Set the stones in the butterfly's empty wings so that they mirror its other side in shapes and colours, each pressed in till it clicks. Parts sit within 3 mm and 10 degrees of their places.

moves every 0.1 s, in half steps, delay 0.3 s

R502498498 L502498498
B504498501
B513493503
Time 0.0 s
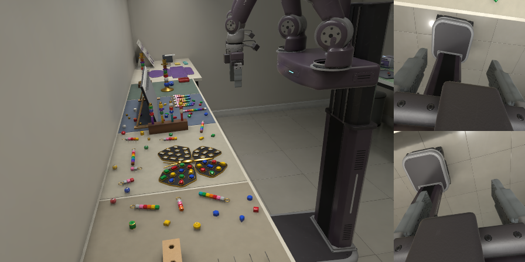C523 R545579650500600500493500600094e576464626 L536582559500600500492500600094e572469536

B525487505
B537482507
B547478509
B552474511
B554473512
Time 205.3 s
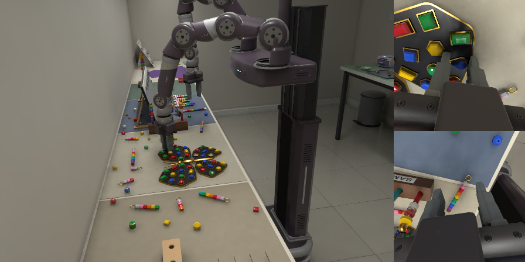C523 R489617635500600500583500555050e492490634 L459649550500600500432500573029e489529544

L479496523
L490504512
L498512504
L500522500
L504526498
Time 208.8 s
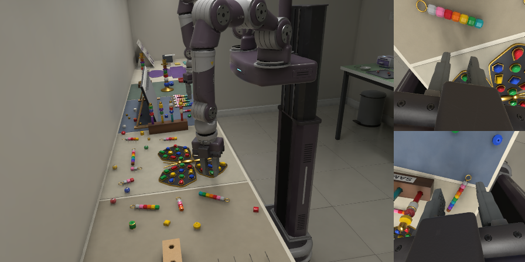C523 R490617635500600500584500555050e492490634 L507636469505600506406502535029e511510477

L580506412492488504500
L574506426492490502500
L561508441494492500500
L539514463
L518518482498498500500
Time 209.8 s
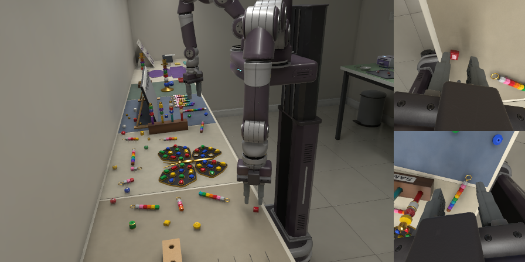C523 R489617635500600500584500555050e492490634 L535642438500600500402500519029e542517456

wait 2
L500498504
hold
L502496502
hold
L504500502
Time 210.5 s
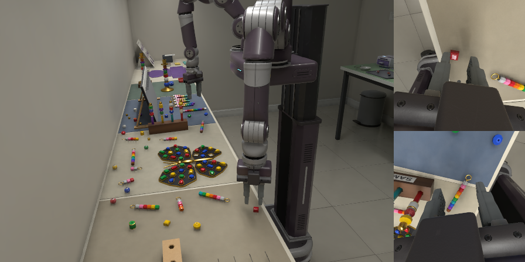C523 R490617635500600500583500555050e492490634 L535642438500600500402500519029e541517456

L510514508
L516528510
L514532510
L508530506
L504522502
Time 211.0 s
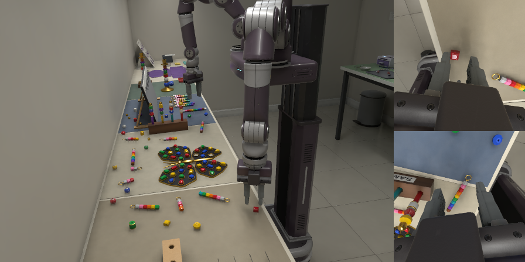C523 R490617635500600500584500555050e492490634 L536643439500600500402500519029e542518455

L502512502
hold
hold
hold
L502498502500500500471
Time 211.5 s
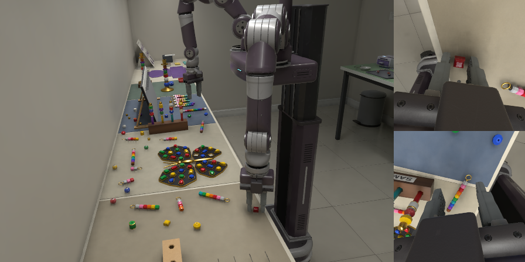C523 R490617635500600500584500555050e492490634 L537651440500600500402500519029e543525455

hold
L502498502
hold
L502488502
L502470502
L496454518500504500500
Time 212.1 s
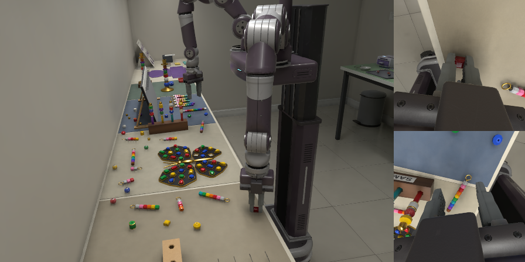C523 R490617635500600500583500555050e492490634 L537651440500600500402500519015e543525455

L487444548500508500500
L476448577500514500500
L467464603500520500500
L461478615502528500500
L459486619502532500500
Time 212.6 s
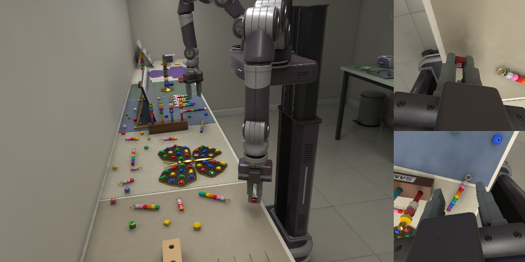C523 R490617635500600500583500555050e492490634 L536642444500600500403500522015e541516457

L461492621502534500500
L461494621502538502500
L461496621502540502500
L463502621502538502500
L463506621502538502500
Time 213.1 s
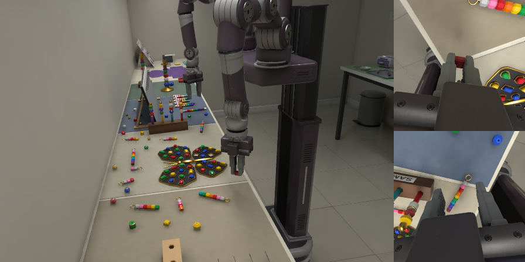C523 R489617635500600500583500555050e492490634 L526636474501600499411501546015e523509470

L461508621502538502500
L461512619502534500500
L461514615502530500500
L467518605502524502500
L472520589504518502500
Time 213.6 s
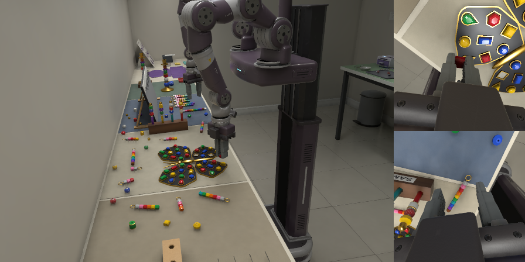C523 R489617635500600500583500555050e492490634 L515637506500600499433501574015e501512500

L480522562504512500500
L491528528
L496524508
hold
hold
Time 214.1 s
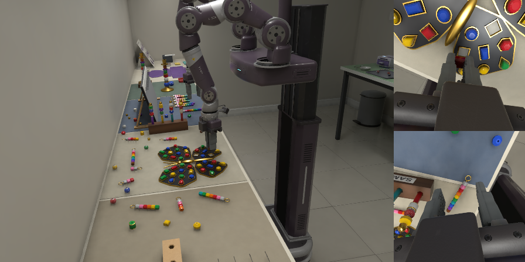C523 R490617635500600500584500555050e492490634 L507642531500600499449501586015e493516532

hold
hold
hold
L502500498
L502502496
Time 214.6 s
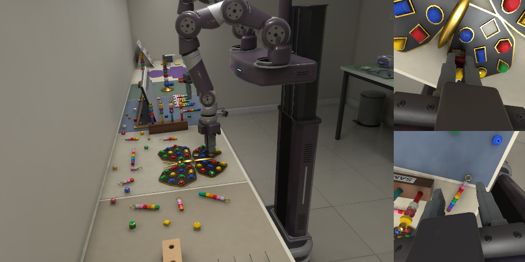C523 R490617635500600500584500555050e492490634 L506645532500600500450500586015e493519533

hold
hold
hold
L502504500
L502512498
L500514498
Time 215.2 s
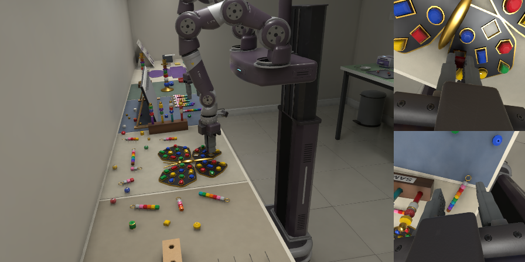C523 R489617635500600500584500555050e492490634 L506645532500600500450500586015e493519532

L502512500
L502510500
L502506500
L502502500
hold
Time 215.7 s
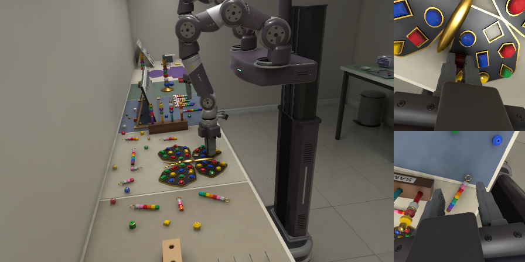C523 R489617635500600500584500555050e492490634 L506649532500600500450500586015e493522532

hold
L502500498500500500510
L502500498500500500506
hold
hold
L502494500
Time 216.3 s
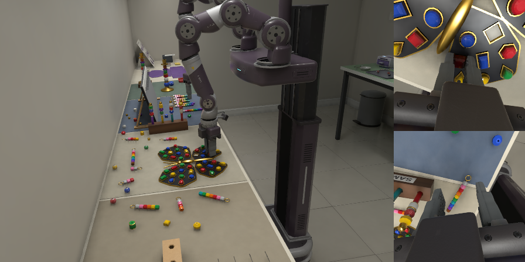C523 R489617635500600500583500555050e492490634 L506649532500600500450500586025e492523532

L502482500
L508480494
L520488486
L524498485
L514504488
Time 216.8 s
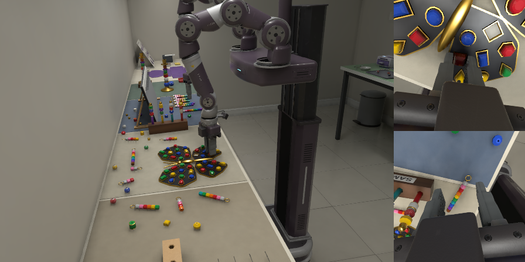C523 R489617635500600500584500555050e492490634 L506647532500600500450500586021e493522532

L506510494
L502518500
L502518500
L502518500500500500500
L502512500
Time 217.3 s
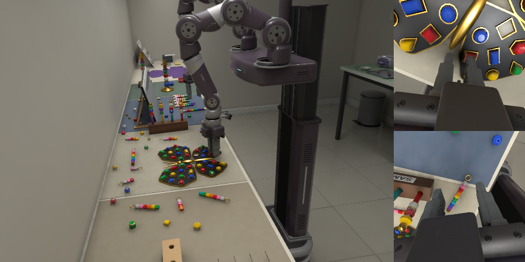C523 R490617635500600500584500555050e492490634 L510648529500600500450500586021e493522529

L502504500
L502498500
hold
hold
hold
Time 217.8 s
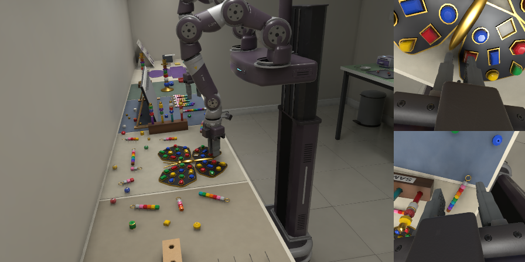C523 R489617635500600500583500555050e492490634 L510648529499600501449499586021e493523528

hold
L502482500500500500508
L500464494500498498500
L493460462500484482500
L482466428503468470500
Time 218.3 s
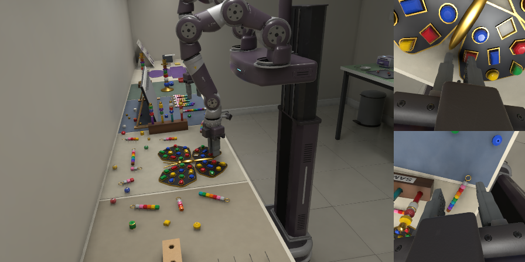C523 R490617635500600500584500555050e492490634 L510647529500600500450500586021e493523529

L470472403503452476500
Re498500500 L463480391498440490500e531478397
L459484389494430502500
L457486393492424508500
L457490391488418510500
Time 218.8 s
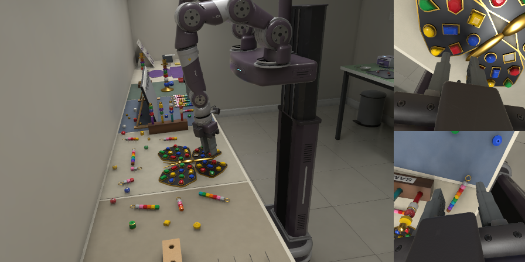C523 R489617635500600500583500555050e492490634 L505638513515599504429508570029e495512513

L459494391488416510500
L459496391488416510500
L459498393492416510500
L459500393502416510500
L459502395514416510500
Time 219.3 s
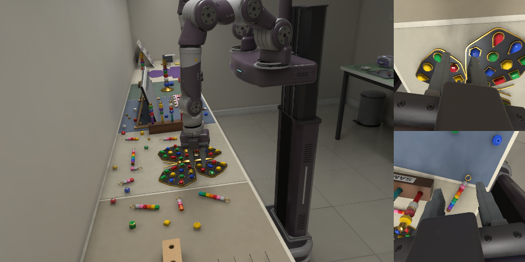C523 R490617635500600500583500555050e492490634 L493636484505600504400504504029e504510491

L457504393520418514500
L453504391521422521500
L453504391519428524500
L455504395515438524500
L460504407510452518500
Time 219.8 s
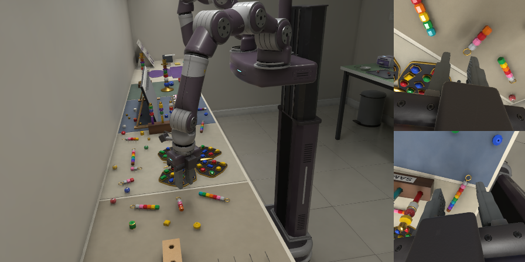C523 R490617635500600500583500555050e492490634 L481637455490599512426501433029e511518475

L470506423504466512500
L481514454500480506500
L492520480498490504500
L498514496
hold
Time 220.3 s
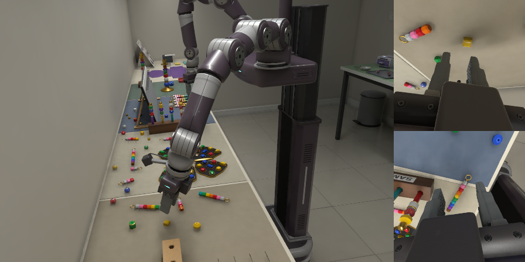C523 R490617635500600500584500555050e492490634 L470638431469594514463501407029e519536465

hold
hold
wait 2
L502496504
hold
hold
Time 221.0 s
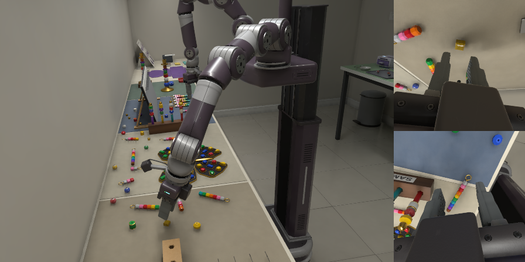C523 R490617635500600500584500555050e492490634 L470641429468594512465500406029e520542465

hold
L500514502
L500530502500498500500
L500534502
L502530502
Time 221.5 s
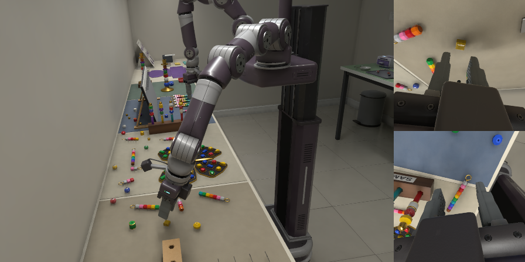C523 R490617635500600500584500555050e492490634 L470641429468594512465500406029e520541465

L502522502
L502512502
hold
hold
hold
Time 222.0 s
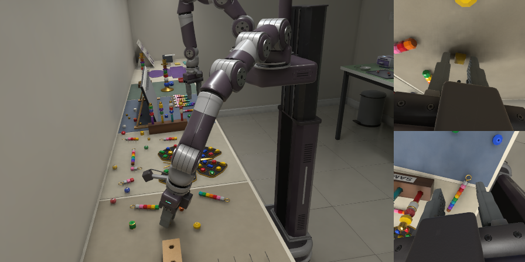C523 R490617635500600500584500555050e492490634 L470649430468594512466501406029e521551466

L500498502500498500471
hold
hold
hold
L502488502
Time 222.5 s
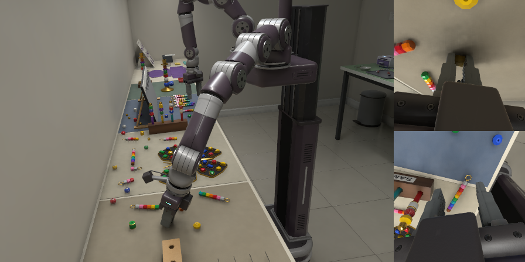C523 R490617635500600500583500555050e492490634 L469650430468594512467500406015e521552466

L502470502
L504454518500510500500
L511444550500524500500
L516448582500544500500
L521464609500564498500
L523480617502578498500
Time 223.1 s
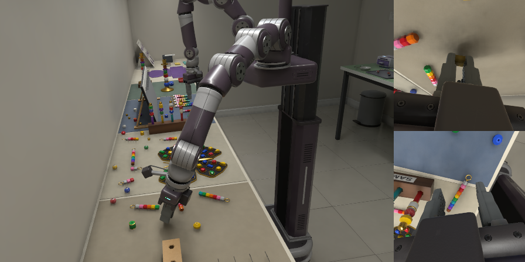C523 R490617635500600500584500555050e492490634 L470645431468594512464500407015e520544465

L521486611502584498500
L521490603502586498500
L522492597502584500500
L522494591502584500500
L522494587502586498500
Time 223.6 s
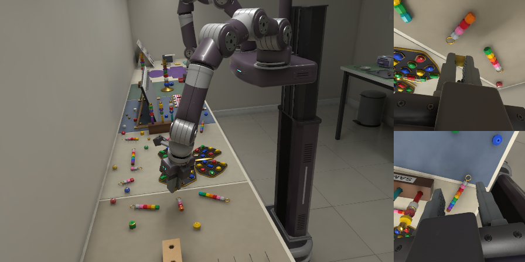C523 R490617635500600500583500555050e492490634 L474637457480594527419499442015e514526471

L522496583502586498500
L522498583502584500500
L520498579500584500500
Re500500502 L520500579500584500500e458488563
L518502578500582500500
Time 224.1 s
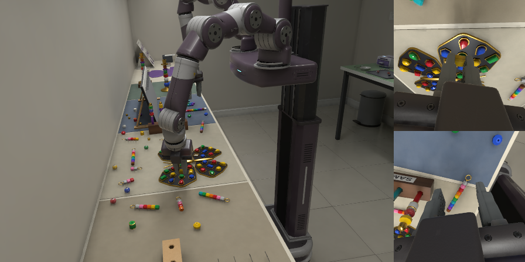C523 R490617635500600500583500555050e492490634 L480636480506594534401500517015e505522482

L520504579500582500500
L520506583500582498500
L518506584500582498500
L518508590500580500500
L518510596502578500500
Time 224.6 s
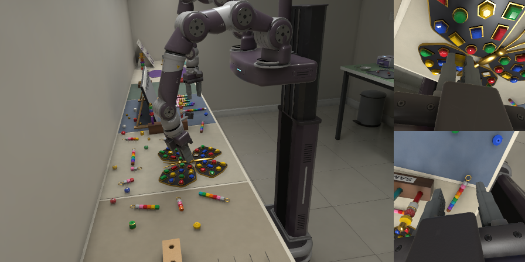C523 R489617635500600500583500555050e492490634 L485636502527594519443500582015e495518501

L516514592502568500500
L514516580502550500500
L511520556502532500500
L505526526
L502522506
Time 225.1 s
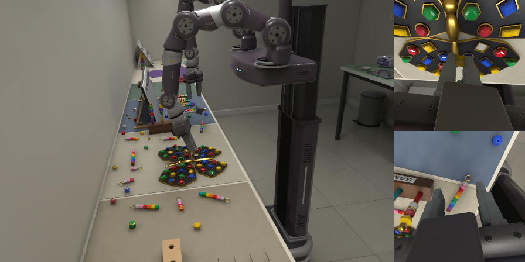C523 R489617635500600500583500555050e492490634 L489640526534594495513501599015e491519529

L500510498
L500502498500500502500
L502498498
hold
L502502498
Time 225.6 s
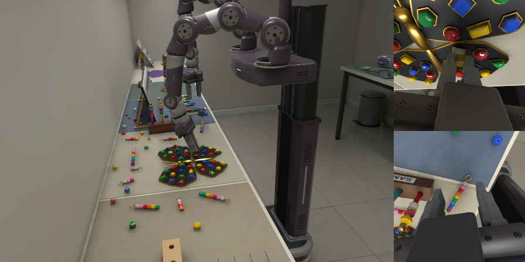C523 R489617635500600500584500555050e492490634 L490645534533594491527500596015e491524537

L504510496
L504512496
L504512498
L504510498
L502508500
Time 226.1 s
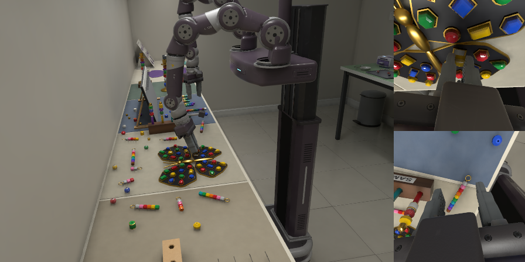C523 R490617635500600500584500555050e492490634 L490646534533594491527500596015e491525537

L500504500
L502502500
hold
hold
L502500498500500500510
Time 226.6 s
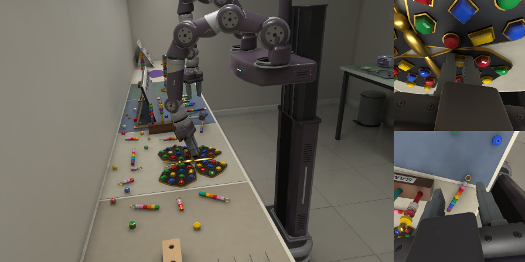C523 R489617635500600500584500555050e492490634 L490649534533594491527500596015e491527537

L502500498500500500506
hold
hold
L502496500502500506500
L502492500506500518500
L502488500507500528500
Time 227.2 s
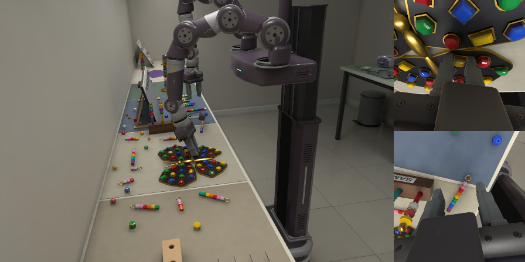C523 R489617635500600500584500555050e492490634 L490649534533594491527500596021e491527537

L502490498509500530500
L502492498509500530500
L500494500509500530500
L500496494507500522500
L499496478504500510500
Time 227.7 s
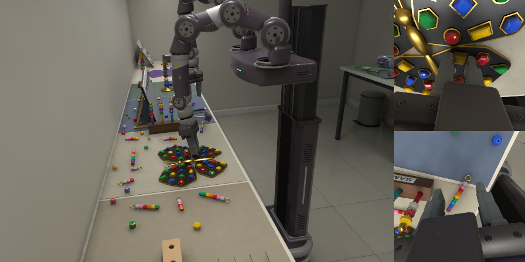C523 R490617635500600500584500555050e492490634 L490647534516599495527500596021e492521535

L499500474
L498504484
L498510494
L500518500
L504520500
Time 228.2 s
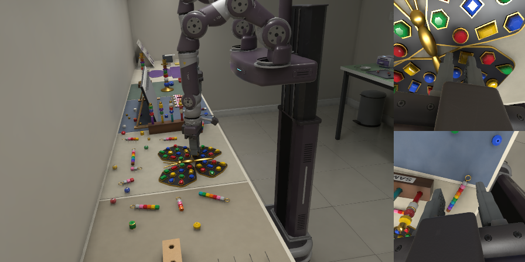C523 R490617635500600500584500555050e492490634 L490646530500600500527500596021e498520530

L504520500
L504514500
L504504500
L504500500
L504498500
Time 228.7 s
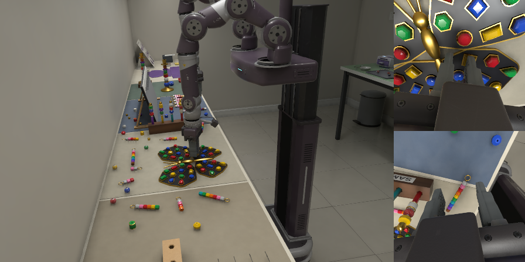C523 R490617635500600500583500555050e492490634 L489648530499600501527499596020e497521529

hold
hold
hold
hold
L500500500
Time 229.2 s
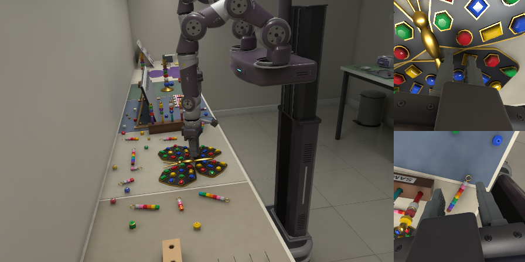C523 R489617635500600500584500555050e492490634 L489648530500600500527500596021e498521529

L500500498
hold
L502500498
hold
hold
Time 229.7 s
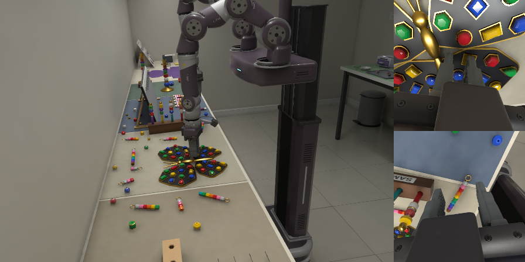C523 R490617635500600500583500555050e492490634 L489648530500600500527500596021e498521529

L504484498496500498540
L506466500494500494540
L518442514496500490540
L531424529498500488519
L543414541500500488500
L547414549502500490500
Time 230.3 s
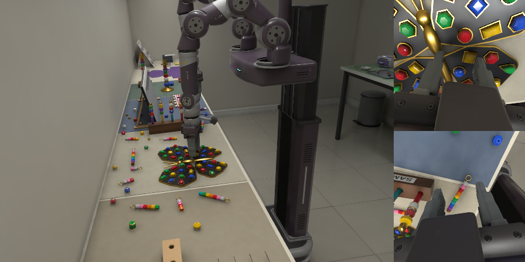C523 R489617635500600500583500555050e492490634 L490644530502600498527501596061e500518530

L541426545502500502500
L531440535502500512500
L521458525504500514500
L514474514504500512500
L508488504
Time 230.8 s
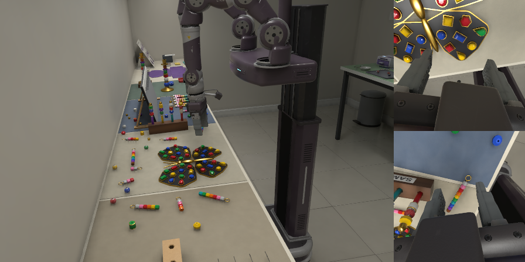C523 R489617635500600500583500555050e492490634 L499623540508600498527500596080e504497539

L504496500
hold
hold
hold
hold
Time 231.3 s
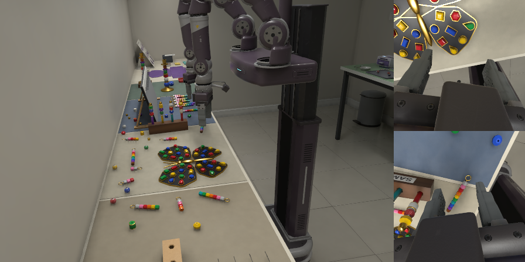C523 R489617635500600500583500555050e492490634 L502617544500600500527500596080e510490542

hold
hold
hold
hold
hold
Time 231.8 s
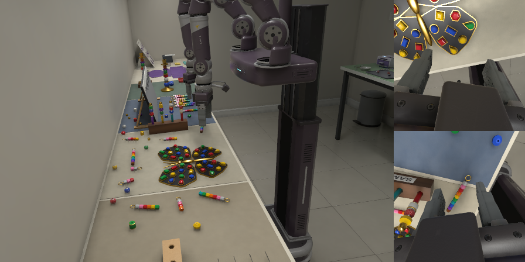C523 R490617635500600500584500555050e492490634 L502617544500600500527500596080e510490542

hold
hold
hold
hold
hold
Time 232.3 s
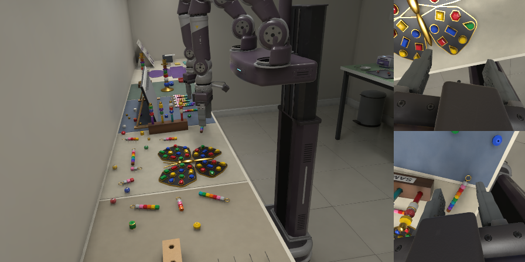C523 R489617635500600500584500555050e492490634 L502617544500600500527500596080e510490542

done
